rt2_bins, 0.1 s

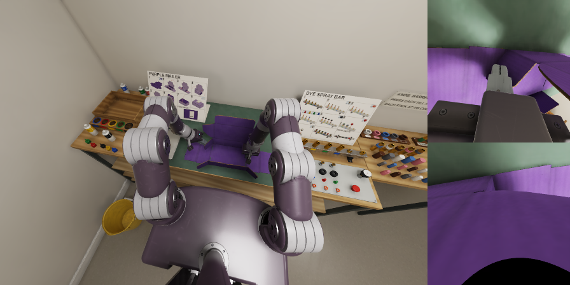R 450 -115 868, 9 0 -100, 4 -100 0, 7. L 474 165 902, 20 -55 -81, 2 -83 56, 0. Base. Camera 7 14 1683, 52 10 -85, 19 -98 0

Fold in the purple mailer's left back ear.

0 128 128 128 128 128 128 240 125 113 130 138 127 129 241 128 128 128
